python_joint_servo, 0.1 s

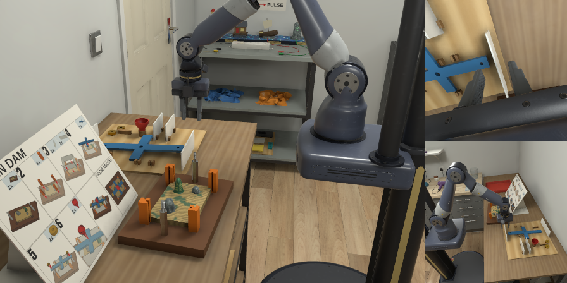R joints -1 40 88 0 52 -93, 516 6 983, -1 1 -100, -100 -5 1, 39. Torso joints 585. Base. Camera 161 1254 1492, 20 -89 -42, -97 -22 1
arm.servo_j([-0.011, 0.699, 1.539, 0.008, 0.910, -1.615])
arm.gripper.move(0.039)
torso.move(0.585)
base.move(0.000, 0.000, 0.000)

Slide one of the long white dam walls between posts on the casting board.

arm.servo_j([0.007, 0.748, 1.533, -0.001, 0.865, -1.627])
